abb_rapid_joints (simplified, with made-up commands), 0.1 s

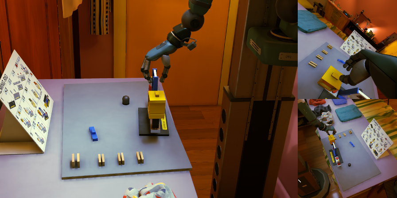R joints 90 29 134 -20 5, 78 -454 261, 5 -1 -100, -7 -100 1, 24, tips 15 27 124, 24 67 125, 7 66 125. Torso joints 835. Base. Camera 1423 -643 885, -88 11 -46, 11 99 4
MoveAbsJ [90.4,29.3,133.8,-20.4,4.7], v10, fine, tool0;
g_MoveTo 24.2;
Set_thumb [15.3,27.1,124.5];
Set_index [23.6,66.7,125.5];
Set_middle [6.5,66.0,124.9];
Set_torso [834.7];
Set_base [0.0,0.0,0.0];

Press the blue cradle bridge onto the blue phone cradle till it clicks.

MoveAbsJ [90.5,29.3,133.8,-20.5,4.6], v200, fine, tool0;
Set_thumb [15.1,27.2,124.5];
Set_index [24.4,66.9,125.7];
Set_middle [6.5,66.8,125.1];
Set_base [-36.0,0.0,0.0];
